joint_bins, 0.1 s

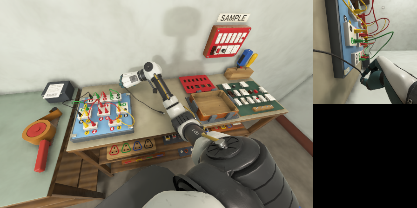R joints 36 26 87 75 -76 -102, 636 -252 85, 72 17 -67, -7 98 17, 0, tips 15 38 124, 16 55 126, 6 44 68, -10 41 60, -22 40 54. Torso joints 284. Base. Head -38 46. Camera 96 -53 578, 48 -42 -77, -61 -79 5

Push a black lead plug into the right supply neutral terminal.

136 119 116 107 117 128 0 128 129 128 128 127 128 128 128 128 128 128 128 128 128 128 128 128 128 128 128 128
